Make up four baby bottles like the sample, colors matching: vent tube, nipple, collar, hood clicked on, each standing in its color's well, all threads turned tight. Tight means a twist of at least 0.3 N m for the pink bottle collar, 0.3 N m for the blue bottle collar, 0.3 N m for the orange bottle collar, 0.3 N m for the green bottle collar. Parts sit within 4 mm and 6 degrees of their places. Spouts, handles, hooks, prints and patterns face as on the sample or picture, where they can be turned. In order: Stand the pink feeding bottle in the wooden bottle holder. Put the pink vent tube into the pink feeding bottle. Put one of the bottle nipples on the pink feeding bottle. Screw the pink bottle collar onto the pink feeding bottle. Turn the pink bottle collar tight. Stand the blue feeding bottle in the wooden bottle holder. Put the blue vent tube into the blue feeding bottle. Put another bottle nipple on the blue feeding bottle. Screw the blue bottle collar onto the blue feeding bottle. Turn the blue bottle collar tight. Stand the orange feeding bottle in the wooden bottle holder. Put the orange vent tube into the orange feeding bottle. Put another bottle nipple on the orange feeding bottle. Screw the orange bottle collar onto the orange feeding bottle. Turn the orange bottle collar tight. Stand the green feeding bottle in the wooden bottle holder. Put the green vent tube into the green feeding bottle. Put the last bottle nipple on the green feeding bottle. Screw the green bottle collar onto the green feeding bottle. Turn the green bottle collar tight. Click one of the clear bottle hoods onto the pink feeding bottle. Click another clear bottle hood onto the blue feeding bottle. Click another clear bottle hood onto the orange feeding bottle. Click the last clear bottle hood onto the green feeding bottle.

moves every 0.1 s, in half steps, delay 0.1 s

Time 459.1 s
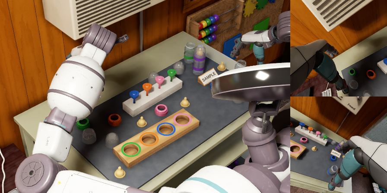C541 R601751592497600505445494583119t521486652i530630654m506630655e698641512 L451746562500600500567500426119t522514652i530370654m506370654e435738442

R533500540503514504500e545558501
R533504540502514502500e544564503
R531504541502514502500e540568506
R527506541501516504500e537574511
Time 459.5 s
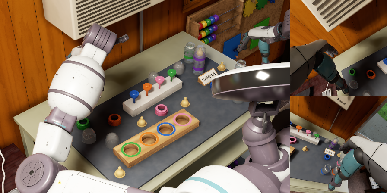C541 R607751601495600506454492588119t521486652i530630654m506630655e707654513 L451746562500600500567500426119t522514652i530370654m506370654e435738442

R525510540501516504500e533574513
R523514540500514502500e528576517
R516516539500512502500e523576520
R512516540498512502500e517578523
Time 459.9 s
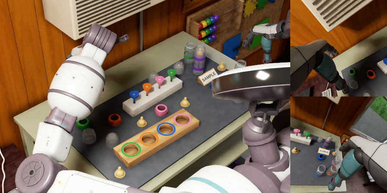C541 R612754609493600507463491593119t521486652i530630654m506630655e714669516 L451746562500600500567500426119t522514652i530370654m506370654e435738442

R506516538498512500500e514578526
R501518536498512500500e506574529
R495516534498510500500e502572530
R488516533496510499500e495570536
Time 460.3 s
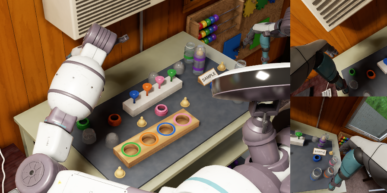C541 R612758617492600505471493595119t521486652i530630654m506630655e715685521 L451746562500600500567500426119t522514652i530370654m506370654e435738442

R484514532496508499500e488566539
R480512531498508498500e482560541
R476508530498506498500e481556539
R473506526497506496500e478548539
